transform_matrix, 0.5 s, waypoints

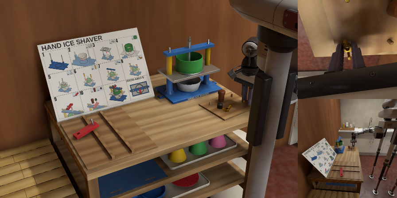R 581 -190 30, -1 -1 -100, 98 22 -1, 17. Camera -430 697 740, 80 -36 -47, -43 -90 -2
matrix: -0.220 0.976 -0.005 0.581 0.975 0.220 -0.009 -0.190 -0.007 -0.007 -1.000 0.030; gripper: 0.017

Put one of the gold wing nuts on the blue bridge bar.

matrix: -0.220 0.975 -0.005 0.685 0.975 0.220 -0.009 -0.172 -0.008 -0.007 -1.000 0.171; gripper: 0.000
